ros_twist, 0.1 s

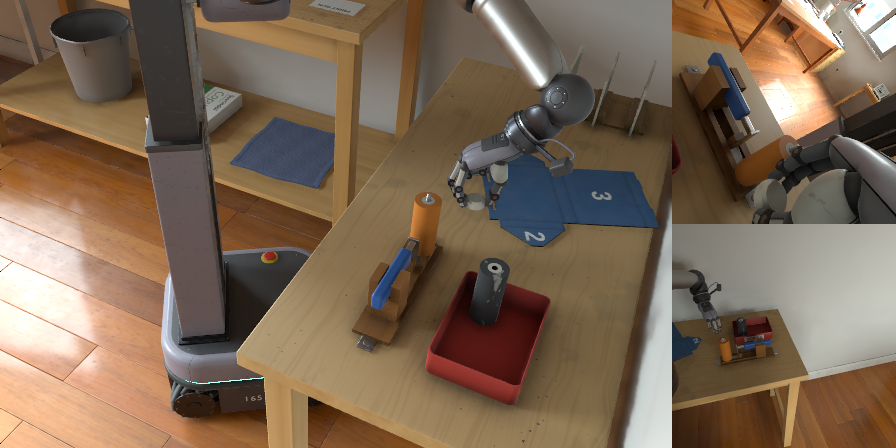R 370 -467 128, 1 0 -100, -96 28 -1, 22, tips 13 21 104, 20 55 105, 5 55 105, -9 36 47. Base. Camera 37 -1233 773, 12 74 -66, 99 -13 3

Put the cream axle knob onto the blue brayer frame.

twist: {linear: {x: -0.050, y: 0.003, z: 0.051}, angular: {x: -0.04, y: 0.09, z: 1.86}}
gripper: {position: 0.007}
thumb: {thumb_x: 0.000, thumb_y: 0.000, thumb_z: 0.000}
index: {index_x: 0.000, index_y: 0.000, index_z: 0.000}
middle: {middle_x: 0.000, middle_y: 0.000, middle_z: 0.000}
ring: {ring_x: 0.000, ring_y: 0.000, ring_z: 0.000}
cmd_vel: {linear: {x: 0.000, y: 0.000}, angular: {z: 0.00}}
